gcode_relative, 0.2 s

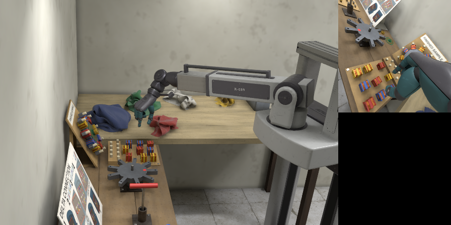R 482 -463 156, 0 0 -100, 96 27 0, 20, tips 15 20 122, 15 74 123, 6 37 87, -9 31 79, -19 32 71. Base. Camera 1131 1182 986, -39 -83 -40, -91 40 7

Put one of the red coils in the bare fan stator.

G91 G1 X32.6 Y29.5 Z-17.6 A-0.1 B0.4 C1.7 S18.7
